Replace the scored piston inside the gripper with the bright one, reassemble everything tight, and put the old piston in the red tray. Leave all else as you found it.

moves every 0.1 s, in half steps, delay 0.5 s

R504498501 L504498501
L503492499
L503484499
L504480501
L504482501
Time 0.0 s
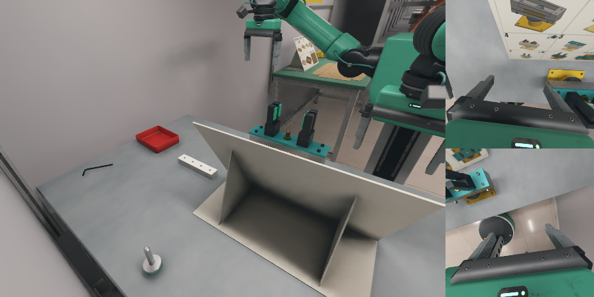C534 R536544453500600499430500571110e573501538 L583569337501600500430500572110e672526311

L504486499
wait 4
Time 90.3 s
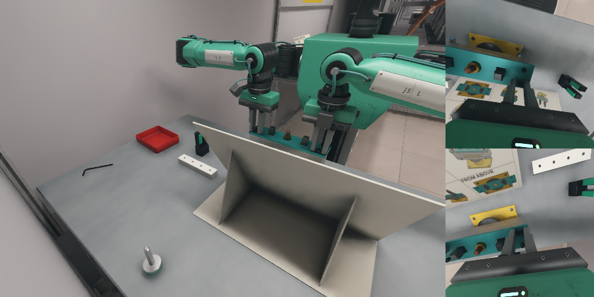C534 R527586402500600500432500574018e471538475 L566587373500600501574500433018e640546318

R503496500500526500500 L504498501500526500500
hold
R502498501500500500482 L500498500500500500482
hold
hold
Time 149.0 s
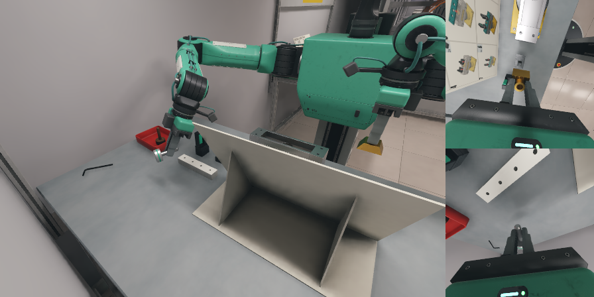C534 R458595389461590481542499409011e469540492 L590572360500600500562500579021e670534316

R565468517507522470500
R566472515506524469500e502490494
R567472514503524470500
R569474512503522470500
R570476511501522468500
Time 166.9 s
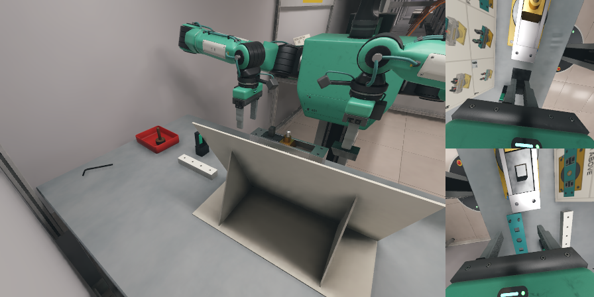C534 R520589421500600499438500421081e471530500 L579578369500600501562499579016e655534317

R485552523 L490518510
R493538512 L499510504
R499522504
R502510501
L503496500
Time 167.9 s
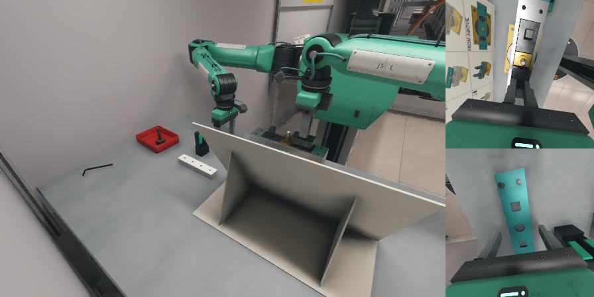C534 R503614440500600500438500421082e476547528 L559581384500600501562499579016e630532324

hold
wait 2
R504506501 L503502500
R504514501 L503510500
R504522501 L504510501
R502524501 L504506501
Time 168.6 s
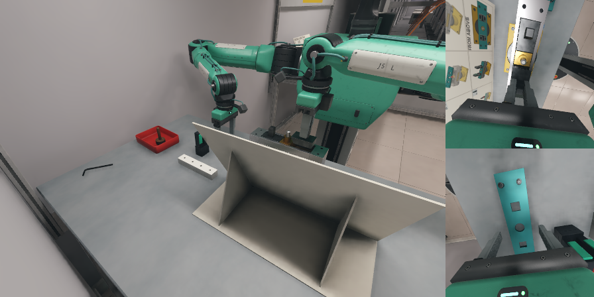C534 R503614440500600500438500421082e476547528 L559581384500600501562499579016e630532324

R502518501 L501500498
R503510500 L500498497
R503504500 L500500497
R503502500500500500460 L500500497
R502500501500500500460 L501500498
R502500501500500500460 L504504501
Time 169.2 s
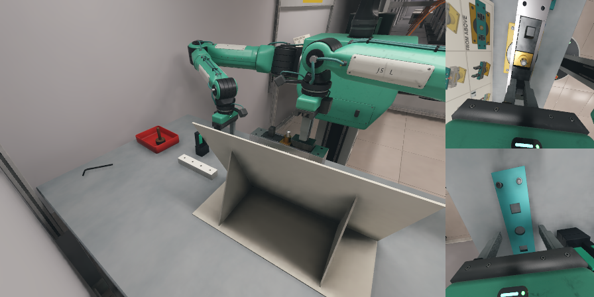C534 R503619440500600500438500421082e475548527 L559584384500600501562499579016e630534323

R503498500500500500460 L504510501
R503498500500500500490 L506514499
R503498500500500500490 L506514499
R503498500500500500490 L506512499
L504506501
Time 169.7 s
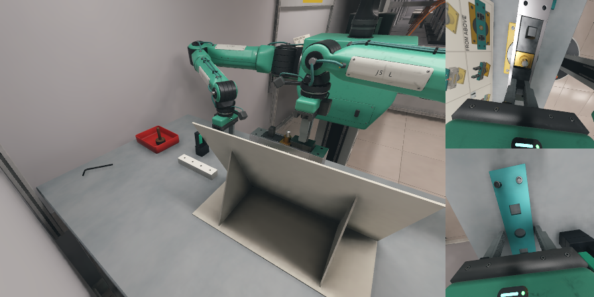C534 R503621440500600500438500421058e475548527 L559585384501600501562499579016e630534323

hold
hold
hold
hold
hold
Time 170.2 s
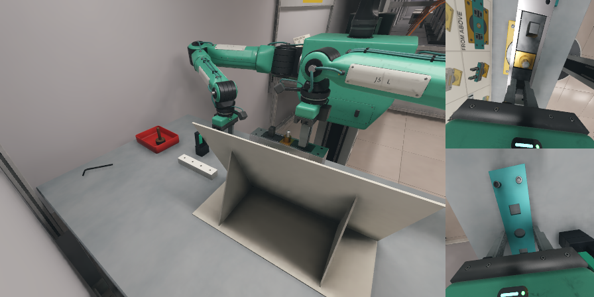C534 R503621440500600500438500421058e475549527 L559589383500600501562499579016e630537323

L504502501500500500520
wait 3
L503492500
R502494501 L503482500
R502488501 L502468501
R502482501 L502452501
R504476501 L517448491
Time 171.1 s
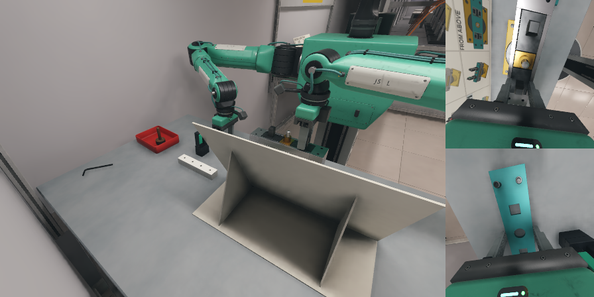C534 R503621440500600500438500421058e475549527 L560589383500600501562499579036e630537323

R504470501 L542454472
R504458498 L566470453500500500488e578488477
R502446497e502482501 L582482439
R504430498 L587492436
R505414496 L586498437
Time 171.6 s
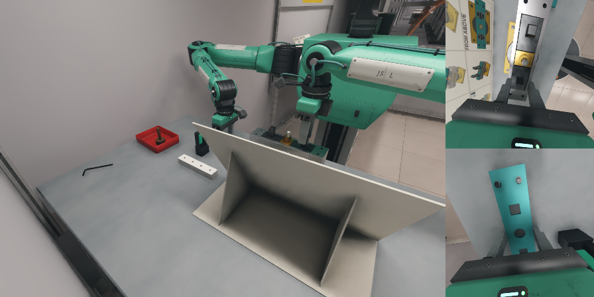C534 R503619440500600500438500421058e475548527 L559583383500600501562499579036e631534323

R509402492 L575500444
R517398485 L562500455
R528402473e490452454 L545500467
R538410461 L530500480
R550422448 L517500491
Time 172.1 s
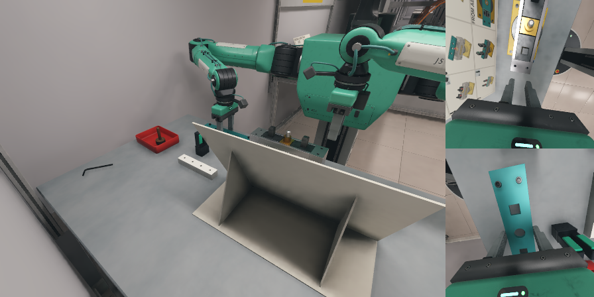C534 R503608440500600500438500421058e476545528 L575576371500600500562500579024e651532318

R560438438 L508500496
R565452431e494440395
R570464428e501444390
R573474427e508450388
R573480427e515454388
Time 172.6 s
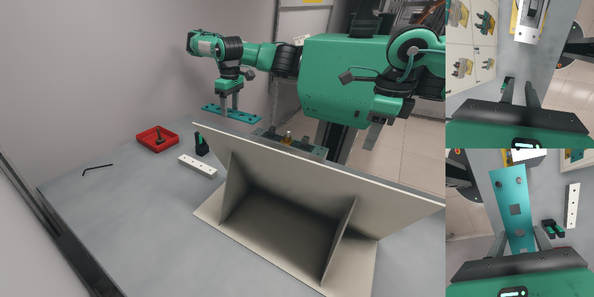C534 R508583435500600500438500421058e474535520 L589577360500600501562500579024e670536316

R573486425e521460387
R574492423e526466387
R571500426e530474392
R568508431e532484399
R556518442e529494416
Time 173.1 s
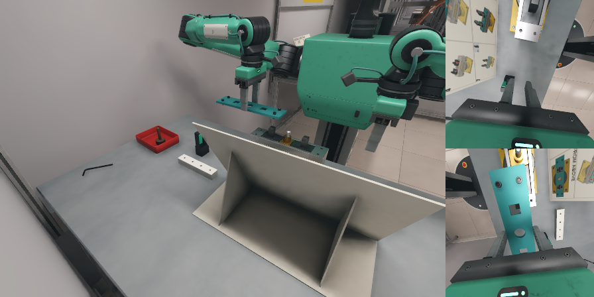C534 R525572417500600501438500421058e474520493 L590577360500600500562499579024e671536316

R543524457
R525524477
R510518490
R503510500
hold
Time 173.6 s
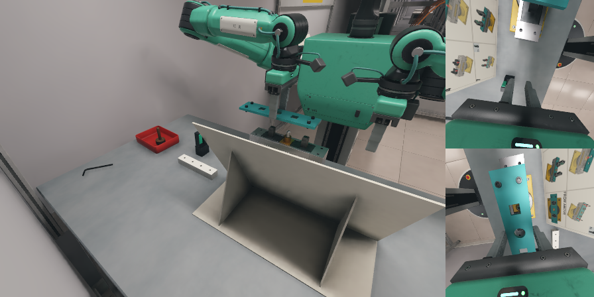C534 R543571397500600501438500421058e481512465 L590577359500600500562499579024e671536316

hold
hold
hold
hold
R498498503 L498498503
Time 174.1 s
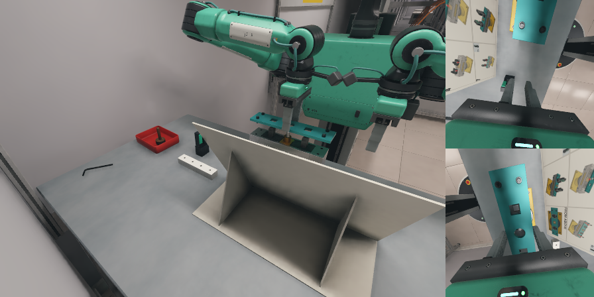C534 R550576390500600500438500421058e484513455 L590577359500600500562499579024e671536316

hold
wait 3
R500508503500500503500
R499518504502500504500
R499522504
R500518503
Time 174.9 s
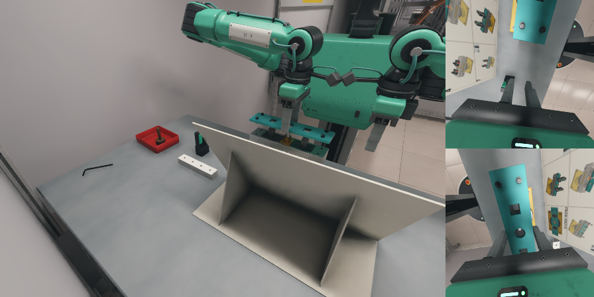C534 R549577390500600500438500421058e484513455 L590577360500600500562499579024e670536316

R500518503
R500518503
R500514503
R500510503e501502496
Re502498497
hold
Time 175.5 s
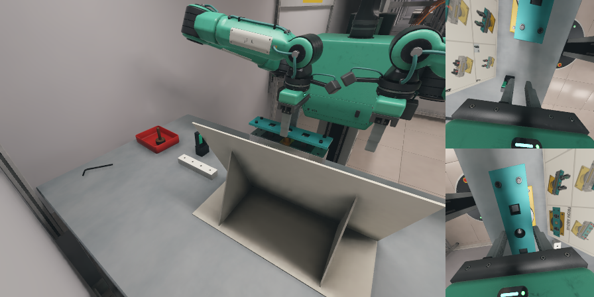C534 R549581391499600501438500421058e484515453 L590577360500600500562499579024e670536316

hold
hold
R500500503
R500496503
R499494504
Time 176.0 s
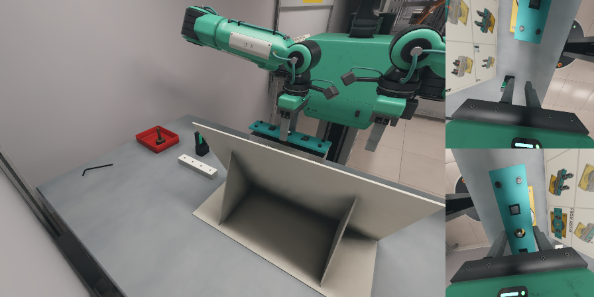C534 R549584391499600501438500421058e483515453 L590577360500600500562500579024e670536316

hold
R499498504 L502498504
hold
R499500502
hold
R500500500
R501500498
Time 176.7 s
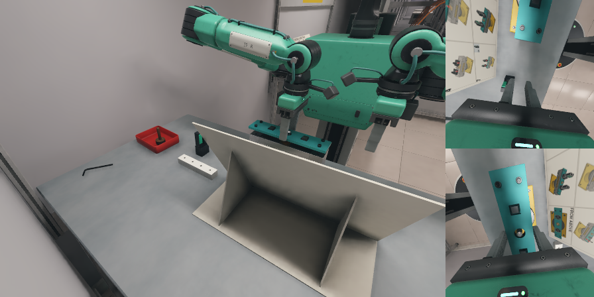C534 R549584391499600501438500421058e483515453 L590577359500600501562499579024e670536316

R503500500
R504500501
hold
R505500504
R504498505
R501496506
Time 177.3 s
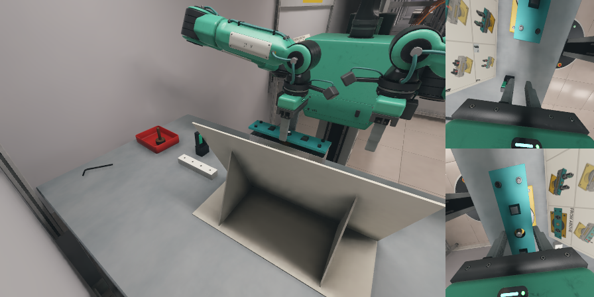C534 R549584390499600501438500421058e483516453 L590577360500600500562499579024e671536316

hold
R498496506
hold
R498496503
hold
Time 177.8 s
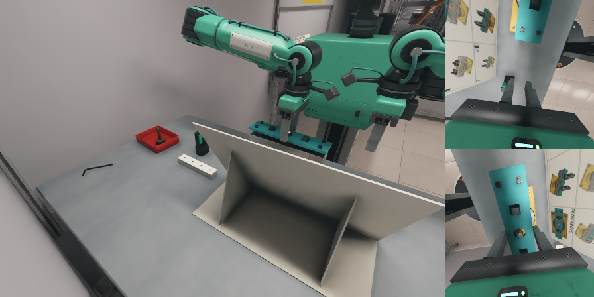C534 R549584391498600501438500421058e484516452 L590577360500600501562499579024e671536316

hold
R502498501
R503500502
hold
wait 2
R502502501
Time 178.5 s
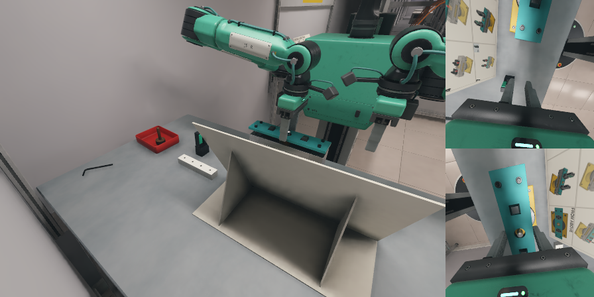C534 R549584391499600501438500421058e483516453 L590577360500600500562499579024e671536316

R500508500
R499510502
R499508502
hold
R502500501
R503498500
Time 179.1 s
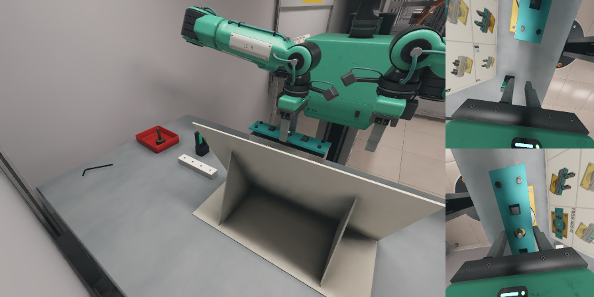C534 R549585391498600501438500421058e483516453 L590577360500600500562499579024e671536316

R504498501
R502498504
R501498506
R499498504
R498498503
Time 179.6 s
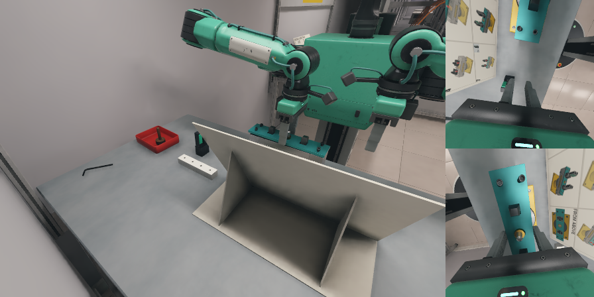C534 R549587391499600501438500421058e483517452 L590577360500600500562499579024e671536316

R499500502
R500502503
R500502503
hold
hold
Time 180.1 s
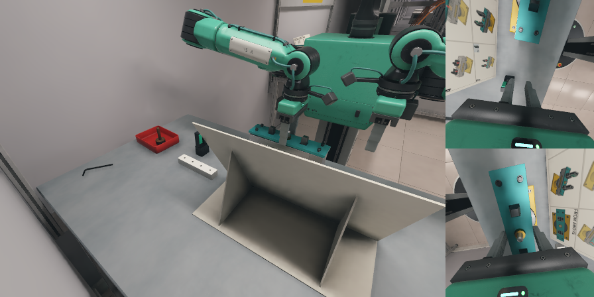C534 R549588391499600501438500421058e483518452 L590577360500600500562499579024e671536316

R500502503502500501524
hold
hold
hold
R502492501
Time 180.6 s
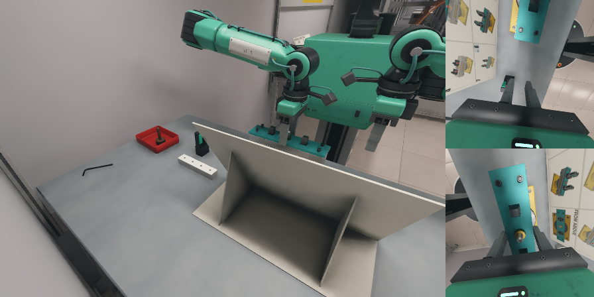C534 R549588391499600501438500421058e483518452 L590577360500600500562499579024e671536316

R502482501
R500466503e504482508 L499498504500486500500
R500448503e506474512 L494498508500462500500
R496444505500488500500e502482514 L490498513500436500500
R493456510500466500500e495496516 L485498519499410502500e482476504
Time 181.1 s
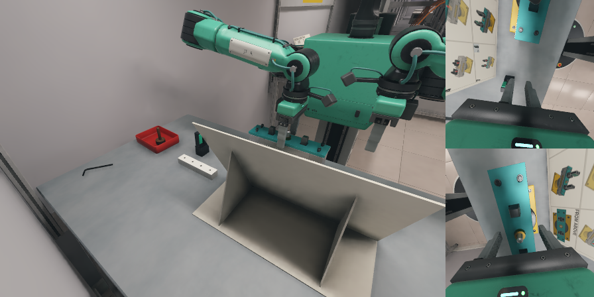C534 R549589391499600501438500421082e483518452 L590577360500600500562499579024e671536316

R487472517498440499500e486510522 L479500524499396502500e475470506
R481480525498416499500e478522529 L474500531500390500500e467470507
R475486529501402498460e476530532 L472502534500390500500e461472508
R474490531501394498460e475534533 L472502534500388500500e460472510
R474494531501394498460e476536535 L472502534502388501500e462470511
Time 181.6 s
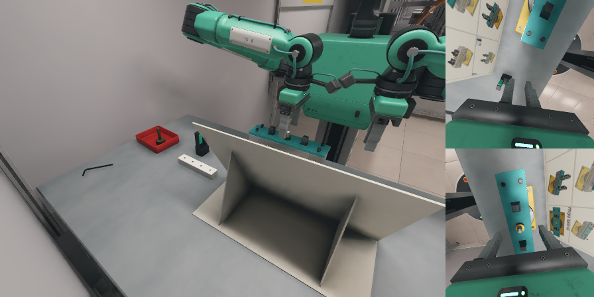C534 R549579391498600501441500419082e484514454 L589577361500600501540499592024e669534316

R476498532500396500470e478536536 L472502534502388501500e462470511
R476500532500396500500e479536534 L473506532502390501500e461470515
R474502531500396500500e481536535 L471506531500390500500
R475508529501394498500e482538534 L474510531500394500500
R477514530501394498500e486538532 L477512530502406501500
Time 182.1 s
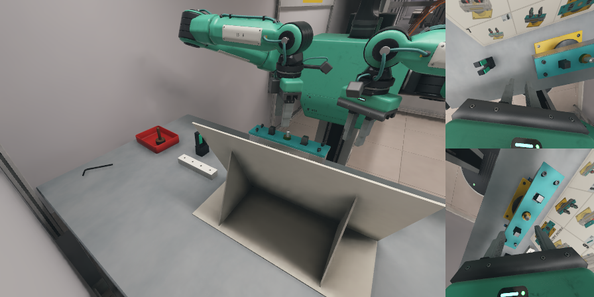C534 R543574397499600500512500401054e479519462 L582578368500600500446501584024e660526318

R481518525501402498500 L482514524500426503500
R484524521500412500500 L488518516499448502500
R489524514500428500500 L494520508500468500500
R497522508502448501500 L500524503
R500522503502472501500 L502522501
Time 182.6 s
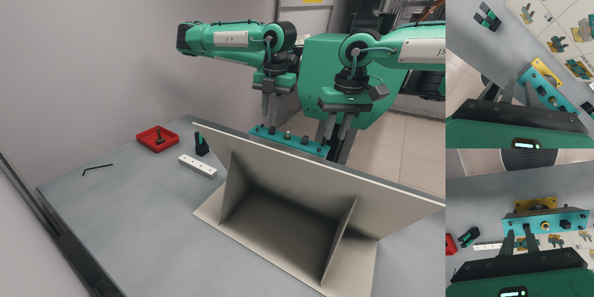C534 R536575405500600499588500452024e473528472 L575580376501600500400501501024e650517322

R504524501500488500500e498512499 L503516500
R503522502e499508502 L503510500
R503516502e499504502
R502510501e499504502 L503502502500500500476
Re501508496
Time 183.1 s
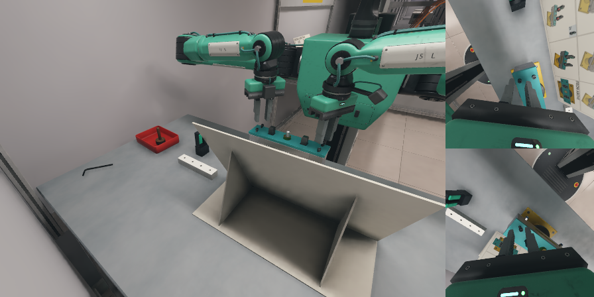C534 R532581409500600500597500522024e471537477 L571585380501600500409501459024e645516324

R502500501
hold
R502500501500500500476
hold
R503498500
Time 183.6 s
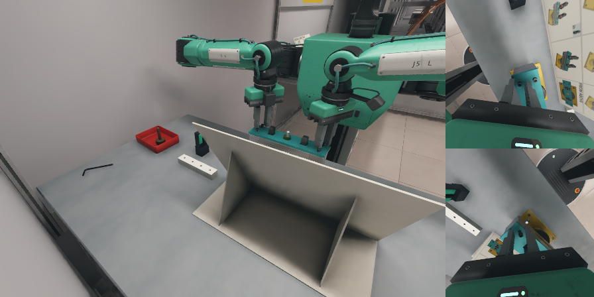C534 R532586409500600500596500527024e470538477 L571588380500600500409501459020e644517324

hold
hold
hold
hold
hold
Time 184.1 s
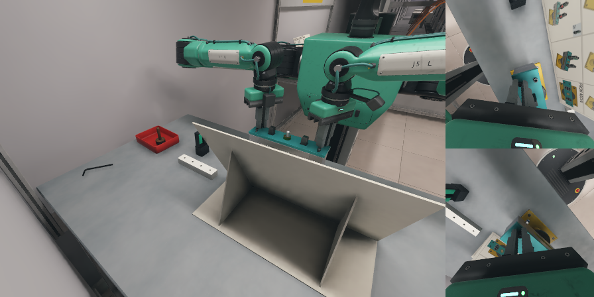C534 R532587409500600500596500527009e470539477 L571588380501600500409501459009e644517324

R504498501 L503498500
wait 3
R504498501499546502500 L503498500499546502500
R504498501499594502500e503486500 L503498500499592502500
R503498500500614500500 L503498500500614500500
R503498500500614500500e503482502 L503498500500616500500e499528492
R503500500502614501500 L501498498500614500500
R503498500500616503500 L501498498499614502500
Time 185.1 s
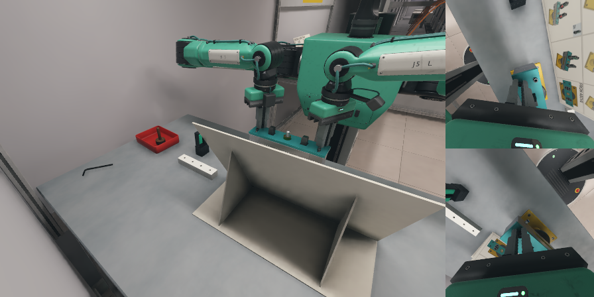C534 R532586409500600500596500527009e470539477 L571588380501600500409501459009e644517324

R502498501499614502500e503484502 L501498498499614502500e498526493
R502498501499614502500 L500498500500616500500
R502500501500616500500 L500498500500616500500
R503500500500614500500e503484500 L500500500499614502500e495524496
R502498501500614500500 L500500500499614502500
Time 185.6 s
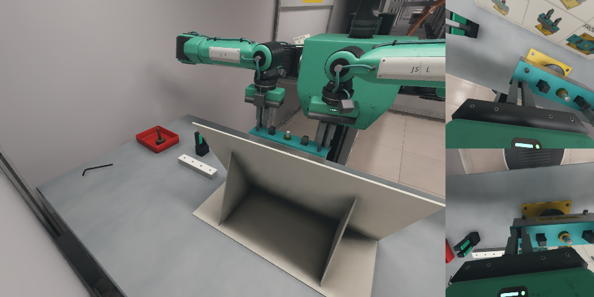C534 R533586409500600500578500437009e471535477 L572588380500600500414500551009e644524321

R502498501500614500500 L499500502499614502500
R502500501500616500500e504482501 L500500503500614500500e497522498
R502500501502616501500 L500500503500616500500
R502498501500616503500 L500500503499616502500
R502498501499614502500e504482501 L500500503500616500500
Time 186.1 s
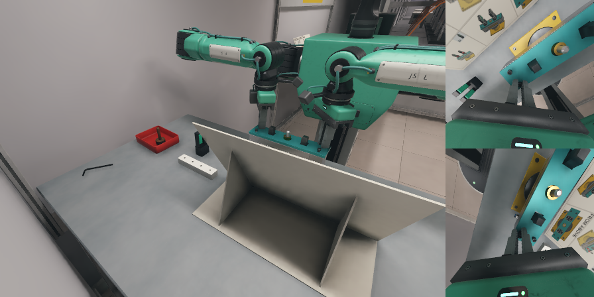C534 R533587409500600500485500401009e471531478 L572588379500600501501499600009e643531320

R502498501499614502500 L502500504500616500500
R500498503500614500500 L502500504500614500500e497520498
R502498501500616500500 L502500504500616500500
R503498502499616502500e506480502 L502500504500616500500
R503498502499616502500 L504500505500616500500
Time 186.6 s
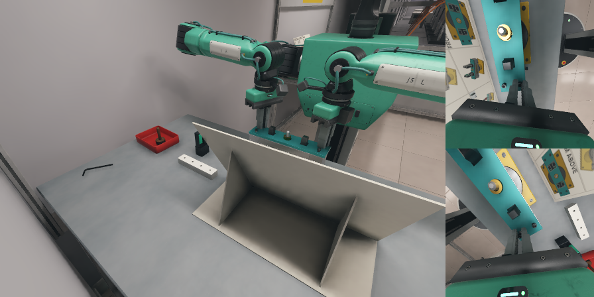C534 R533587409500600500407500464009e472527479 L572588379500600500587500550009e642536319

R503498502500614500500e509478502 L505500504500614500500e497516498
R503498502500616500500 L505500504500616500500
R503498502499616502500 L505500504500616500500
R503498502500616503500e508478499 L506500502501616498500e497516498
R503498502500608500500 L506500502501608498500
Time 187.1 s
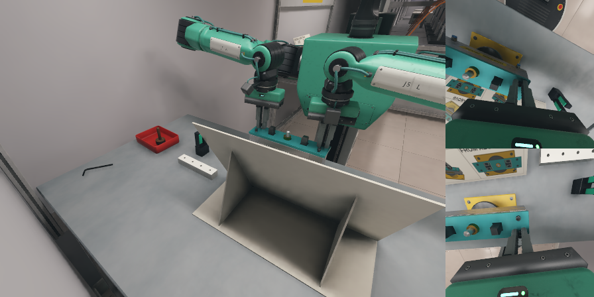C534 R532587409500600500422500562009e474522479 L571588379500600500586500449009e641542318

R503498502500568500500 L506500502500570500500
R503498502500526500500
hold
hold
R503498502500498500510 L504500501498500499510
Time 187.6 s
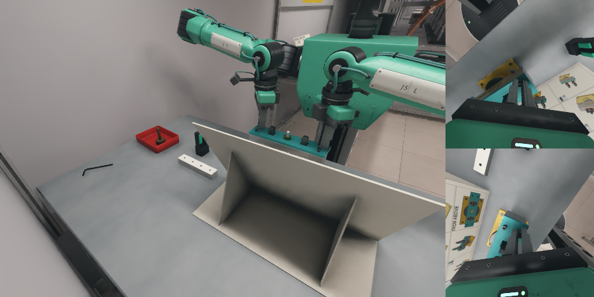C534 R532587409500600500515500599009e476516480 L571588379500600500500500400009e640546318

hold
hold
hold
R501500498502492501500 L503498500503492500500
R503498500502454501500e496508492 L502498501502452501500
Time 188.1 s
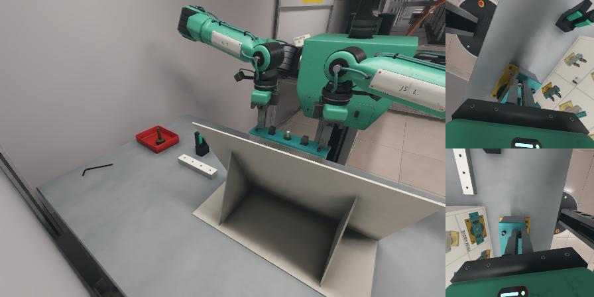C534 R532587409500600499545500589008e476515481 L571588380499600500469500405009e640547318

R503498500500412500500e494514495 L502500501500410500500
R503498502500390497500 L503498502500390500500
R503498502501386498500 L503498502500386500500
R502498501500384500500e494522495 L503498500500384500500e504482501
R503498500500384500500 L503498500500384500500
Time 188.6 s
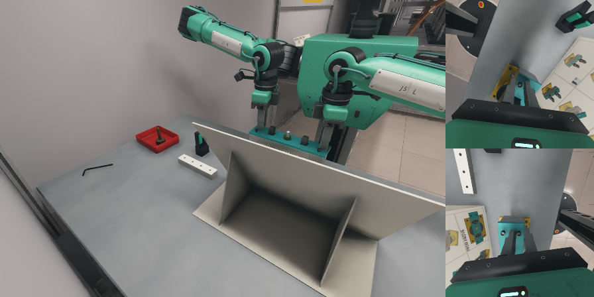C534 R532587409500600500542500591018e476515480 L572588380500600500471500404019e640547318

R502498501500384500500 L502498501500386500500
R502500501500386500500e495520496 L502498501500386500500e503484500
R502500501501386498500 L502498501500386500500
R502498501501384498500 L502498501500384500500
R502498501500384500500e496518495 L502498501500384500500e504482501
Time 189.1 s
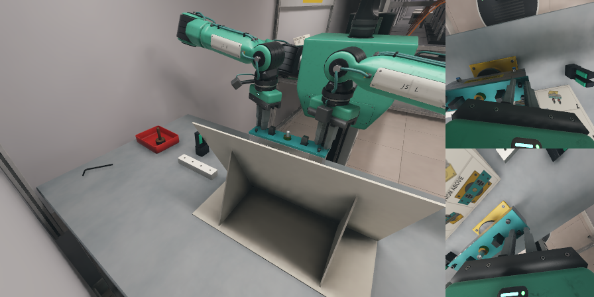C534 R533587409500600500453500588018e474520480 L572588380500600500560500420019e641543318

R503498500500384500500 L502498501500384500500
R504498501500386500500 L503498502500386500500
R503498500500386500500e496518495 L503498502500386500500e504480501
R502498501500384500500 L503498500500384500500
R502498501500384500500e497512498 L503498500500384500500
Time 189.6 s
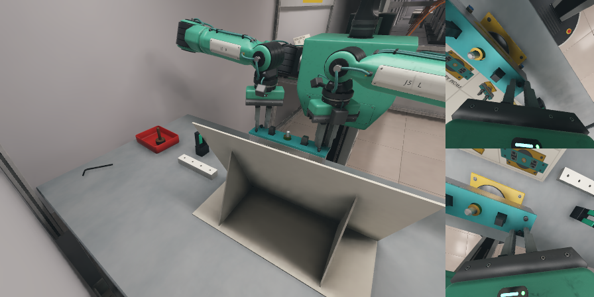C534 R532587409501600500400501503018e473526479 L572588380500600500599500511019e641539319

R503500502500386500500 L502498501502386501500
R502498501500386500500 L502498501502386501500e504478505
R502498501500386500500 L502498501500386500500
R503498500500384500500 L502498501500384500500
R504498501500384500500e498516496 L502498501500384500500e504474505
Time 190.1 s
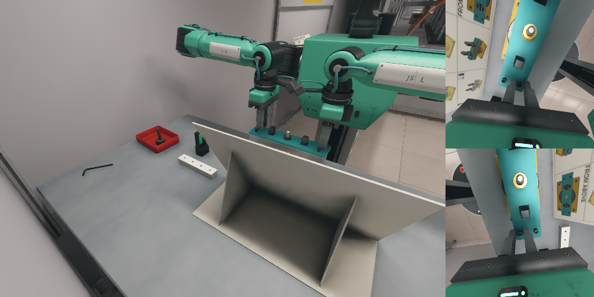C534 R532586409500600500448500415018e472530478 L572588380500600500540500592019e642533319

R502498501501384498500 L503498500500384500500
R502498501501386498500e497516498 L503498502500386500500
R502498501498384499500 L502498501500384503500
R503498500498384499500e499516494 L502498501500384500500
R502498501500392500500 L502498501500392500500
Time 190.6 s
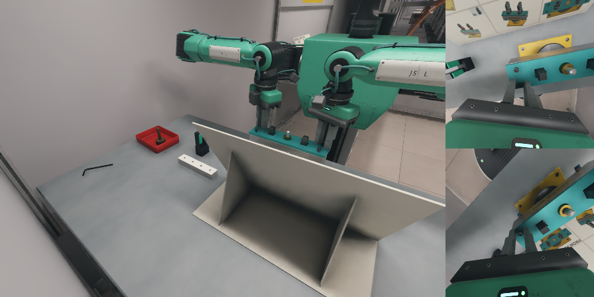C534 R533586409500600500547500412018e471534478 L571588380500600500441500581019e643527321

R502498501500432500500 L502498501500432500500
R503500502500474500500
L503498500502496501500
R503498500500500500482 L504498501500500500481
hold
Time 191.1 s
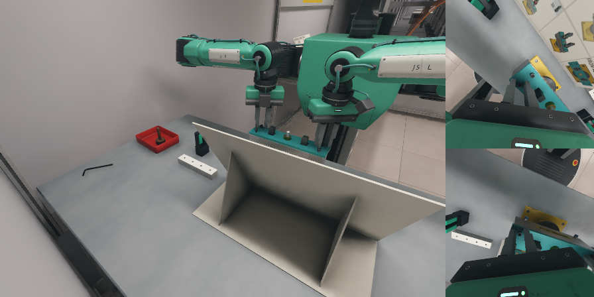C534 R532586409500600500600500497018e470538477 L571588380500600500401500488019e644520323

hold
hold
hold
hold
R504498501500548500500e502490501 L502500501502546501500e500510497
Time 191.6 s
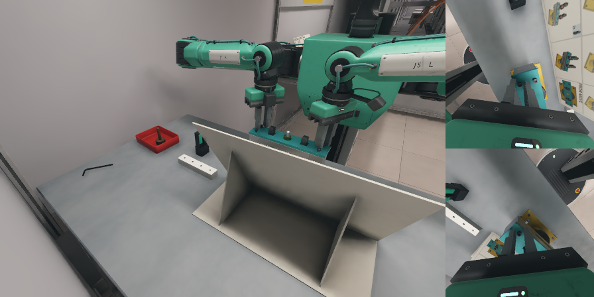C534 R533586409500600500596500528013e470540477 L572588379500600500409500459019e644518323

R504498501500594500500 L502500501500592500500
R504498501500614500500 L502500501499614502500
R503498502500616500500e503484502 L502500501500616500500
R503498502500616503500 L502500501500616500500
R503498502502616501500 L502500501500616500500e499526492
R503498502500614500500 L503500502500614500500
